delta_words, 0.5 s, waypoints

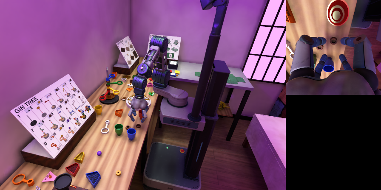R 1 715 904, 0 100 0, 59 0 -80, 66, tips 0 -42 157, 42 0 157, 0 42 158, -43 0 157. Base. Camera 802, 2 51 86, 100 -4 0

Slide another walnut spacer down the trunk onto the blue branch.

R down 56 away 1 tipaway 0 close 23t500513497i485500497m500483496r515500497 B500500499
